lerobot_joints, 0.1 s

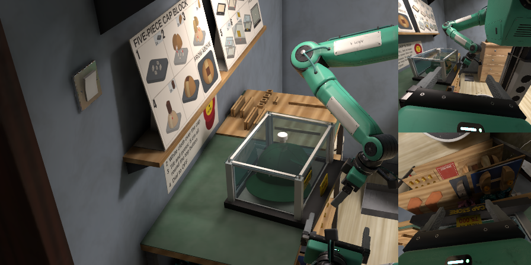R joints 75 6 -128 129 -145 94 -33, 320 -36 827, 46 -8 -88, 17 98 0, 100. L joints 28 97 -75 118 -1 66 -145, 300 328 1014, -1 -100 -6, -99 1 -14, 110. Torso joints 696. Base. Camera 250 1222 1810, 32 -79 -52, -94 -32 -9
{"right_j1.pos": 75.2, "right_j2.pos": 6.4, "right_j3.pos": -128.3, "right_j4.pos": 129.2, "right_j5.pos": -144.6, "right_j6.pos": 94.5, "right_j7.pos": -33.3, "right_grip.pos": 91, "left_j1.pos": 28.5, "left_j2.pos": 97.4, "left_j3.pos": -74.9, "left_j4.pos": 118.4, "left_j5.pos": -0.8, "left_j6.pos": 66.4, "left_j7.pos": -144.7, "left_grip.pos": 100, "t1.pos": 695.7, "forward.pos": 0.0, "left.pos": 0.0, "turn_left.pos": 0.0}

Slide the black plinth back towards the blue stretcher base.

{"right_j1.pos": 75.2, "right_j2.pos": 6.6, "right_j3.pos": -128.4, "right_j4.pos": 128.8, "right_j5.pos": -144.8, "right_j6.pos": 94.0, "right_j7.pos": -33.6, "right_grip.pos": 91, "left_j1.pos": 28.5, "left_j2.pos": 97.4, "left_j3.pos": -74.9, "left_j4.pos": 118.4, "left_j5.pos": -0.8, "left_j6.pos": 66.4, "left_j7.pos": -144.7, "left_grip.pos": 100, "t1.pos": 695.7, "forward.pos": 0.0, "left.pos": 0.0, "turn_left.pos": 0.0}
